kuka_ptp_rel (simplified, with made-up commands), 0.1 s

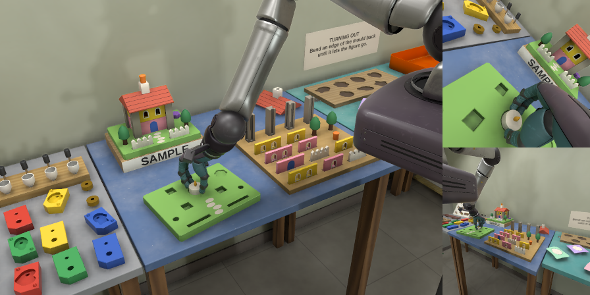R joints -1 81 34 95 41 -45 -52, 529 231 21, 0 0 -100, 100 9 0, 30, tips 15 23 124, 24 68 125, 6 68 125, -10 42 58, -22 41 52. Torso joints 861. Base. Camera -181 748 671, 64 -56 -52, -67 -74 -4

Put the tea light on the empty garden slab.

GRIP(15.2)
SET_thumb({thumb_x 0.0, thumb_y -2.5, thumb_z 0.2})
SET_index({index_x 0.7, index_y 2.0, index_z 1.1})
